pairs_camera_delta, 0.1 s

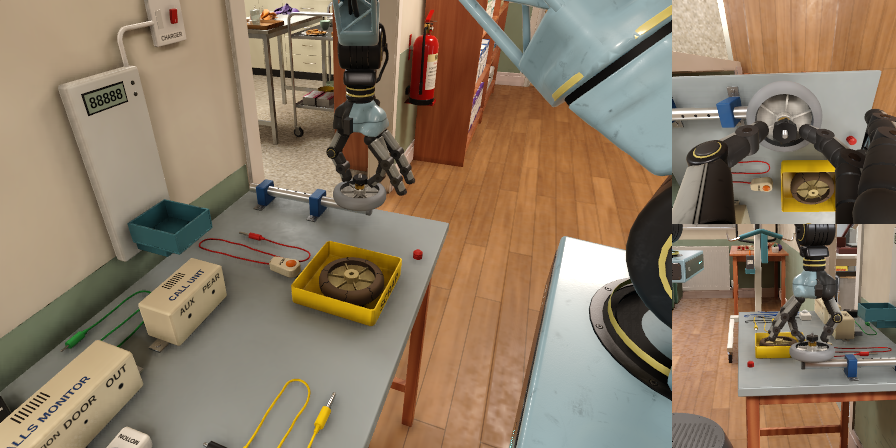R 54 -111 1006, 2 85 53, 89 23 -40, 41, tips 0 -33 176, 30 110 168, 0 31 178, -30 111 167. Camera 563, -2 -85 -53

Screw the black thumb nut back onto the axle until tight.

position x=+1 y=-1 z=-1 rotation rx=-0.4 ry=-22.0 rz=-13.8 grip=-1 thumb thumb_x=+0 thumb_y=-1 thumb_z=+0 index index_x=+0 index_y=+13 index_z=-10 middle middle_x=+0 middle_y=+0 middle_z=+0 ring ring_x=+0 ring_y=+11 ring_z=-8
